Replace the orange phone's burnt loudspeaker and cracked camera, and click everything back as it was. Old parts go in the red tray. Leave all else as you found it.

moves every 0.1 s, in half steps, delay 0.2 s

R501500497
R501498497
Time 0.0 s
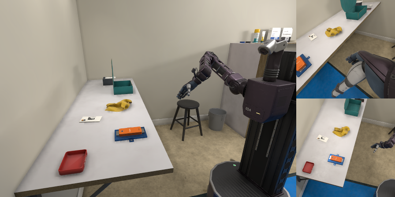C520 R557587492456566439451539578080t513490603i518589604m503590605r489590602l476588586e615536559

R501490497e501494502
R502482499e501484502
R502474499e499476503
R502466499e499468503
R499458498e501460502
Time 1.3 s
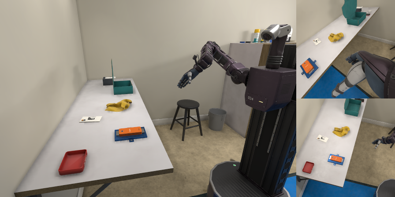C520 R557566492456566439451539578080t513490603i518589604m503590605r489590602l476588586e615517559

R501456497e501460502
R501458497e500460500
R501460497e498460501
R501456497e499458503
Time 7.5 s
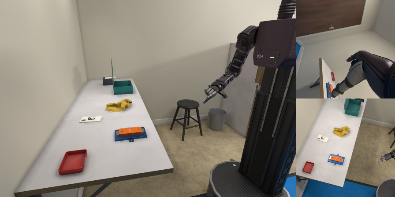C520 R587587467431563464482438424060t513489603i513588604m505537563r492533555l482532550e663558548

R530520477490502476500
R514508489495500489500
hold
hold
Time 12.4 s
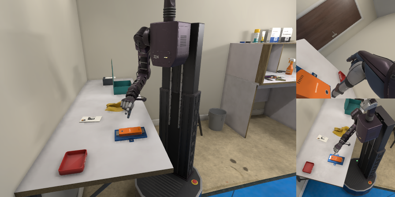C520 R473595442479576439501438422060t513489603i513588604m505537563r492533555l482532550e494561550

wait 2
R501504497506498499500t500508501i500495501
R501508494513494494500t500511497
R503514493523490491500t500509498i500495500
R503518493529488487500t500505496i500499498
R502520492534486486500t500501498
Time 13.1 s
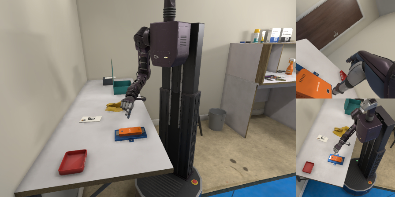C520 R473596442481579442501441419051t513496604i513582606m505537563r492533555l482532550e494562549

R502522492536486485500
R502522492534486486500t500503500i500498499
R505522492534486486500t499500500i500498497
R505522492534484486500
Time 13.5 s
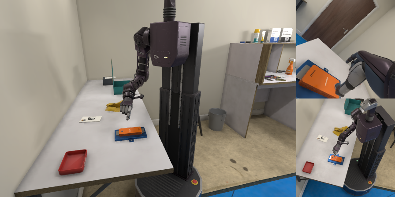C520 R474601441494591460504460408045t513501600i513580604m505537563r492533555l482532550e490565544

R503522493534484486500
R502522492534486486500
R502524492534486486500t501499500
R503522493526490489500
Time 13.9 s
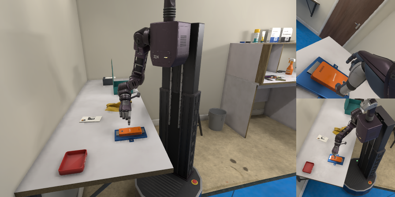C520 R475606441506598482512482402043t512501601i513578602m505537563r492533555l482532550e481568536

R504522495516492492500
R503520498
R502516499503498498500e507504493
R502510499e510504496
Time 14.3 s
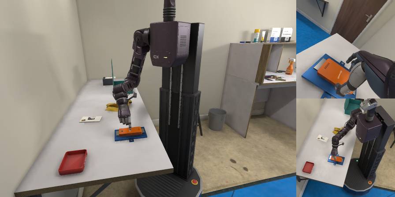C520 R475610441515599502518499402044t513500601i513578602m505537563r492533555l482532550e475570527

R501506497e504502500
Re499500503
hold
R502500499
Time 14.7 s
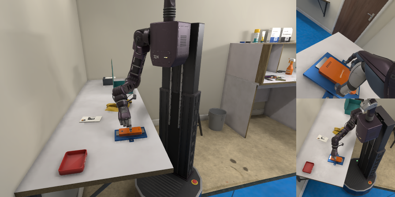C520 R476613441516599503519500402044t513500601i513578602m505537563r492533555l482532550e475570526

hold
hold
hold
hold
R502500499
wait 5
R502506499
R502514499
R501522497499502503500
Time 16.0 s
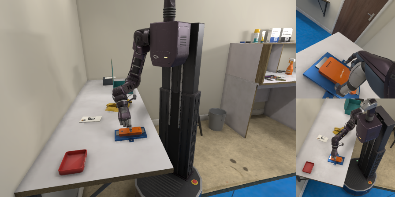C520 R476613441516599503519500402044t513500601i513578602m505537563r492533555l482532550e476570526

R501524497
R501520497
R501514497
R501508497
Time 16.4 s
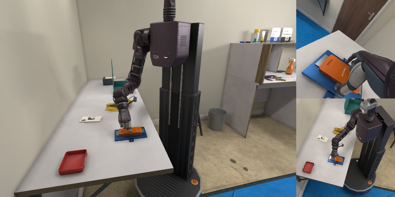C520 R476617440515599503518500402044t513500601i513578602m505537563r492533555l482532550e477571526

R502506499
hold
hold
Rt499503498i499496495
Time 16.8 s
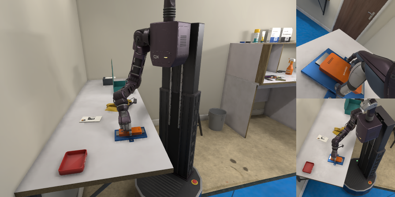C520 R475619440515599503518500402044t513500601i513578602m505537563r492533555l482532550e477571526

Rt500512490i500488490
Rt500512490
Rt500510492i500499500
Rt499501503i501494502m500500499
Rt500512504i503480499m500500497r500500498l501501498
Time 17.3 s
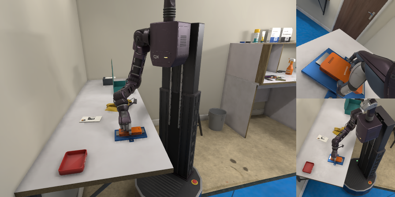C520 R476619440515599503518500402034t513508594i512573594m505537563r492533555l482532550e477571526

Rt501523501i504468490
Rt503531495i504469489m500500497r500500497
Rt503532492i504472489m500500497l501500498
Rt503533491r500500498
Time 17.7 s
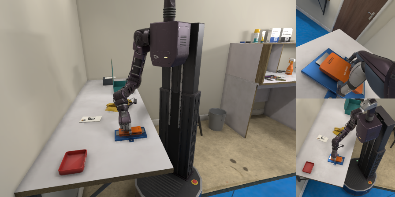C520 R476619440515599503518500402035t512506597i513571596m505537560r492534554l482533549e477571526

Rt503532491m500500497r500500498l500500498
Rr500500498l500500498
hold
Rm501500498r500500498l500500498
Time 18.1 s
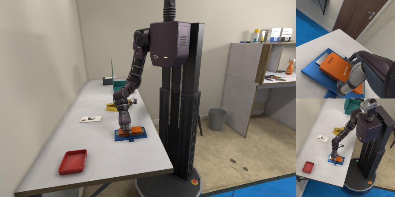C520 R476619440515599503518500402034t513507596i513571595m505537556r492533551l482533546e477571526

R502498499
R502496499
R502494499t503531492m500501498r500501498l500501499
R502494499
R500494500
R500492500
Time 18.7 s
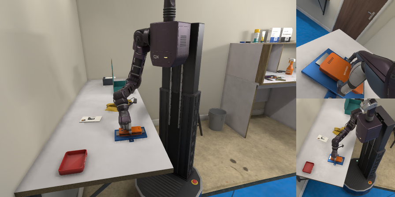C520 R476619440515599503518500402034t513507596i513571595m506537554r492534549l482534544e477571526

R501484497
R501476497r500501499l500501499
R502472499
R502474499
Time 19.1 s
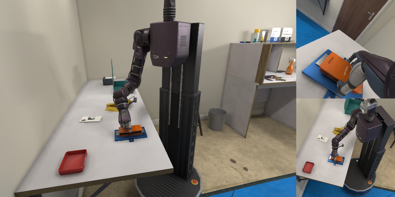C520 R476617440515599503518500402034t513507596i513571595m506538553r492534548l482534544e476571526

R502482499
hold
hold
hold
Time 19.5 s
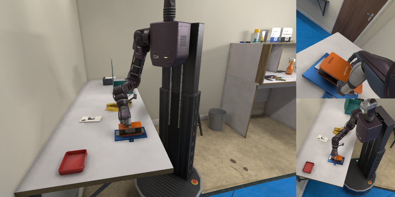C520 R476612440515599503518500402034t513507596i513571595m506538553r492535547l482535543e475570526

R496500521
R492498545
R487502574
R482506593
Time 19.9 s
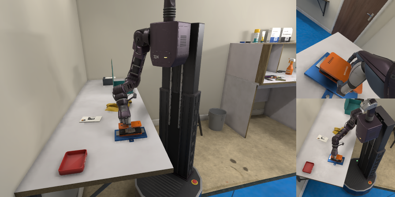C520 R475611443515599503518500402034t513507596i513571595m506538553r492535547l482535543e475570528

R478510602e494444593
R480514601e494440586
R485522582e496450566
R489528558e496466540
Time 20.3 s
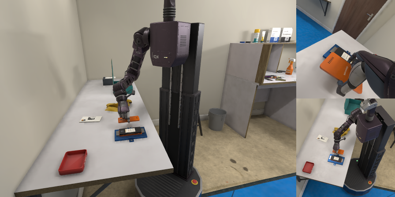C520 R471613462515599502518500402034t513507596i513571595m506538553r492535547l482535543e473561545

R493534537e501482521
R496538524
R499534514
R498526508
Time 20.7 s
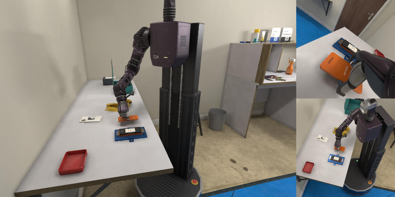C520 R469619474515599502518500402034t513507596i513571595m506538553r492535547l482535543e473553554

R499516503
R502508499t502524496i502478494r500501500
Rt501508500i501492499
Rt500499502i500501502r500499500
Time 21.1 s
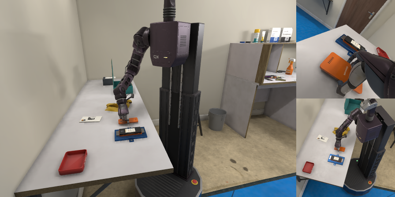C520 R469623476515599503518500402034t513507596i513571595m506538553r492535547l482535543e473554554

Rt500497504i501503505r500499500
Rt500496505i500503506
hold
Rt498496503
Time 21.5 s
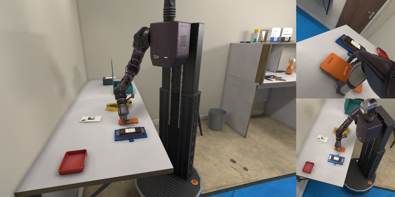C520 R469623475515599503518500402038t513506598i513575599m506538553r492535547l482535543e474554554

Rt498495503
Rt498494502
R501508502t498493501
R501508502t498492500
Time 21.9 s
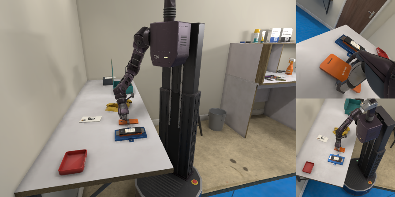C520 R469622475514599503518501402037t513507602i513576602m506538553r492535547l482535543e473554554

R501506502
R501504502t497493499
R501502502t497493499
hold
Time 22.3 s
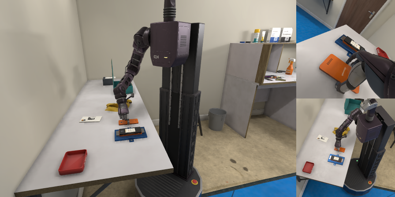C520 R469622475514599504518501402041t512503603i513576602m506538553r492535547l482535543e473554554

hold
R501500497t499499499
Rt499500500
Rt501502500
R502498499t502503500i500501500m500499503r500500502l500500501
R502490499t503504500
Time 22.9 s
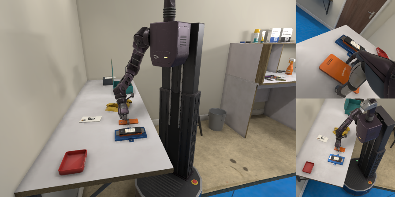C520 R469622476515599503518500402046t510498601i513575602m506538553r492535547l482535543e473553555

R501478497m500499504r500500503
R502466492t502501499i500501499m500500505l500499502
R508458479i500502499m500500505r500499505l501498505
R520464452t500499499m500500504
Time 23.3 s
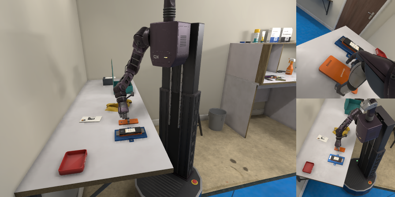C520 R469619476515599503518500402042t512501601i513576602m506537556r492535549l481535544e473552555

R531476425m500500503l500500503
R538484406499498503500r499500502l500500501e524564429
R540486400l500500501e527564418
R540486400r500500502l500499502e527556413
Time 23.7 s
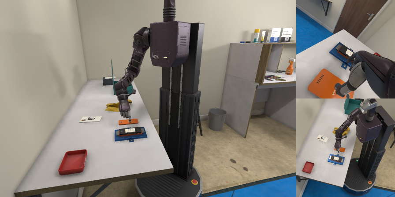C520 R473613465514599503518500402044t513501600i513578601m506536561r492534554l482534548e474557551

R537488407499500503500r500500501l500500501e523546415
R529498428l500500501e519532435
R518508456e513520459
R509512480
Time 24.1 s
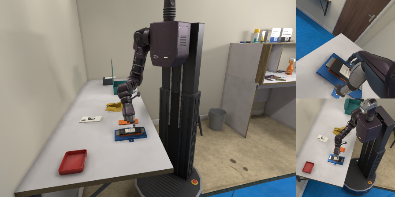C520 R481610445512599502519500402044t513500600i513578601m506537562r492534555l482533550e479569533

R503512493
R502510499
hold
hold
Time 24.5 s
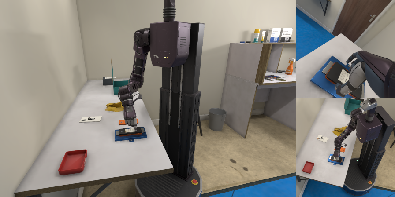C520 R482613441512599502519500402044t513500600i513578601m506537562r492534555l482533550e481571528

hold
R500508500
R500516500
R502522499
R502524499
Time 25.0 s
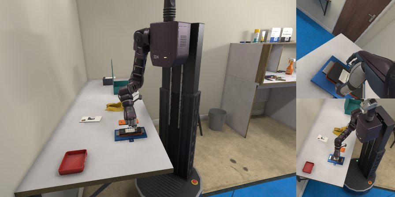C520 R482614441512599502519500402044t513500600i513578601m506537562r492534555l482533550e481571528

R502520499
R501514497
R501508497
R502506499
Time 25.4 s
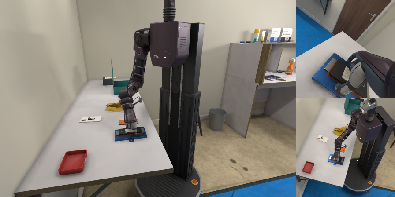C520 R482618442512599502519500402044t513500600i513578601m506537562r492534555l482533550e482571528

hold
hold
Rt500502498i500496496
Rt500512490i500488490
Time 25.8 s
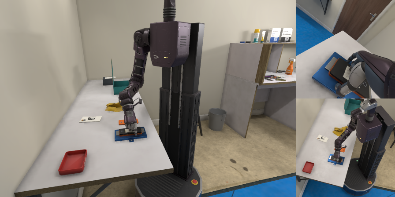C520 R482619442512599502519500402044t513500600i513578601m506537562r492534555l482533550e482571528

Rt500512490i500488491
Rt501511492i500498499
Rt500503503i501493501
Rt500517502i503477496m500500498r500500498l501500498
R501500497t502530497i506463484m500500497
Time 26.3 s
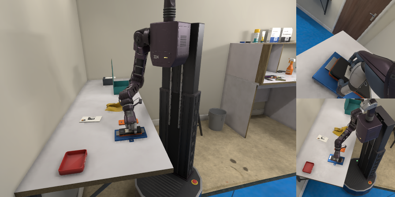C520 R482620442512599502519500402032t514509592i512573593m506537562r492534555l482533550e482571528

Rt504537490i507463481r500500497
Rt504538487i507465481m500500497l500500498
Rt503538486i506466482m500500497r500500498
Rr500500498l500500498
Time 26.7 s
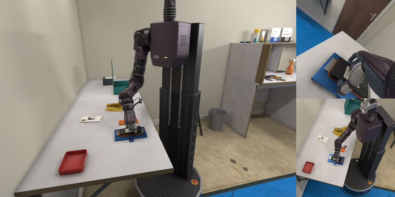C520 R482619441512599502519500402031t513509596i513569594m506537560r492534553l482533548e482571528

Rt503536487m500500497r500500498l501500498
hold
Rt503534488m500500498r500500498l500501498
R502500499m500500498r500500498
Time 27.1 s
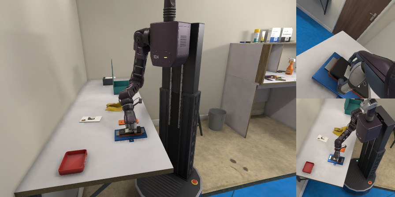C520 R482619442512599502519500402030t513511595i513572593m506537556r492533551l482533546e482571528

R502496499
R501494497
R499492498m500501499r500501499l500501499
R500492500
R502492499
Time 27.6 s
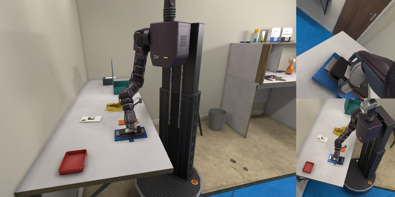C520 R482618442512599502519500402030t513511595i513572593m506537554r492533549l482534544e482571528

R502492499
R501492497r500501499l500500499
R501494497
hold
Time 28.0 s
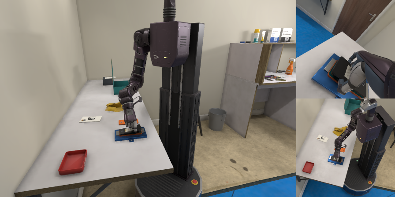C520 R482617442512599502519500402030t512511595i513572593m506538553r492534548l482535543e481571528

hold
hold
R502498499t503530491i505468488r499501499
R500494500t503524494i504472491
R500484500t502521495i503474493
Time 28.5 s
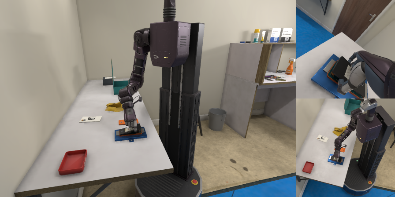C520 R482616441512599502519500402031t512511595i513572593m506538553r492535547l481535543e481571528

R502476499t502520496i503477494
R502474499t502520496i503479495
R502478499t502519497i503481496
R499486498t502518497
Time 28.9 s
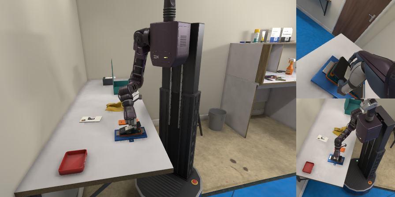C520 R482612442512599502519500402032t512509595i512570593m506538553r491536546l481535542e481571528

Rt501517497i502482496
hold
R502500499t501516497
R504500495i503483497
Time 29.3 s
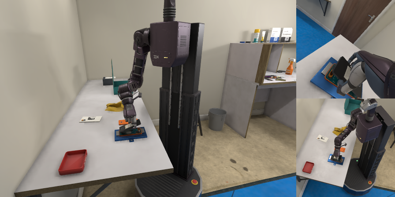C520 R482610442512599502519500402032t513509595i513570594m506538553r491536546l481535542e480571528

R508496474t501516498
R512492448
R517498417
R522506398
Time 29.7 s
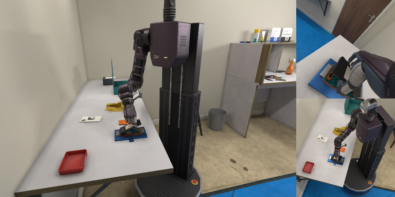C520 R483609438512599502519500402033t513508595i514570594m506538553r491536546l481535542e480572526

R525510388e481506397
R524514394e458494401
R518520414e458488420
R513524441e474490443
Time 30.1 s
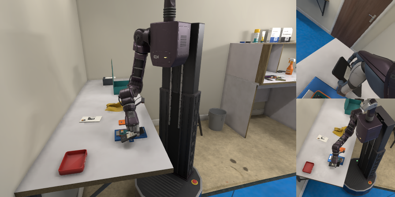C520 R487611418512599503519500402033t512508595i514570594m506538553r491536546l481535542e480575507

R509526464e485492467
R505526481e490496483
R503524493e496498493
R502522499
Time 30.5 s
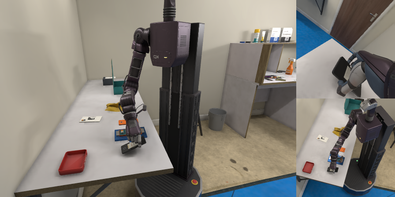C520 R489616406512599503519500402033t512508595i514570594m506538553r491536546l481535542e474573494

R500522500
R502520499
R502520499t503517497i501484496
R503518501
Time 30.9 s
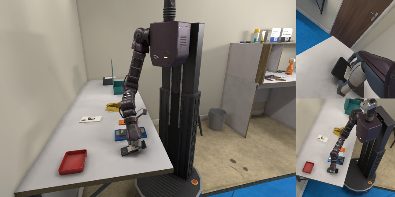C520 R489621406512599502519500402033t512508595i514570594m506538553r491536546l481535542e474572493

R503514501
R502508499t501513499i501488498
Rt500504500i501496500
Rt499499502i501501502
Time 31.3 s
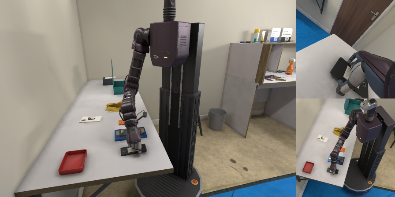C520 R490624406512599502519500402033t514508595i513570594m506538553r491536546l481535542e474573493

R500502500t499498504i501503504
Rt499496507i500504507
hold
Rt498496504
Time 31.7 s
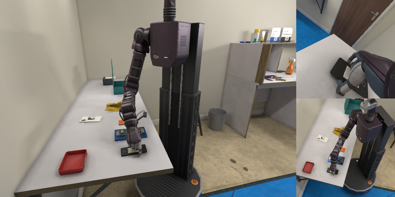C520 R490623406512599502519500402036t514507597i513573597m506538553r491536546l481535542e474573493

Rt496495502
R500512504t496493502
R500510504
R500510504t497493501
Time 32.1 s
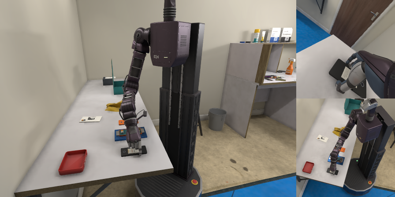C520 R490622405512599502519500402037t513506602i513575602m506538553r491536546l481535542e474572492

R499508506
R499506506t497493499
R498504504
R499502503t498495498
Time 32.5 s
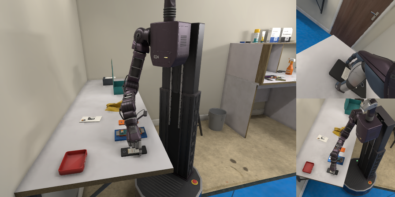C520 R490622406512599503519500402040t512504603i513575602m506538553r491536546l481535542e474573493

hold
Rt498499499
Rt501501500
Rt503503501
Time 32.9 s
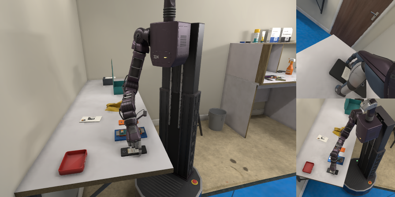C520 R489622406512599502519500402045t510498602i513575602m506538553r491536546l481535542e474573493

Rt503504501
R502498499
R502492499t502503501
R501482502t501502499i500501500m500499502r500500501l500500501
R499470510t501499499i500502500m500499505r500498505l500499503
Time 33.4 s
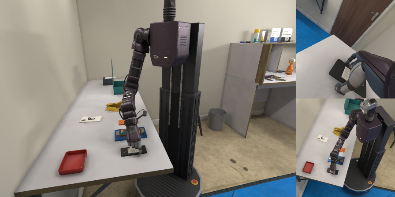C520 R489622406512599502519500402042t512502602i513575602m506538553r491536546l481535542e474573493

R499464524i500503500m500498506r500499504l501497504
R495472553t500497499m500499506r501498504l501499503
R491484581502500499500t500500497i500498495m500500505r500499506l501499505
R487490597501500497500t500509490i500490489
